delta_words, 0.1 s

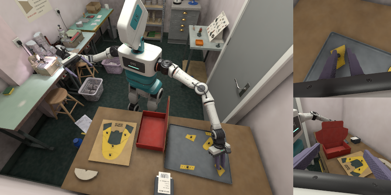R -477 650 770, 78 23 -58, -61 10 -79, 128. L 482 1007 190, 19 81 -56, -95 0 -32, 28. Base. Camera 1078, -1 79 62, 100 2 0

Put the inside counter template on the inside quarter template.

R right 0 L right 12 down 14 away 7 tipaway 0 B500500500
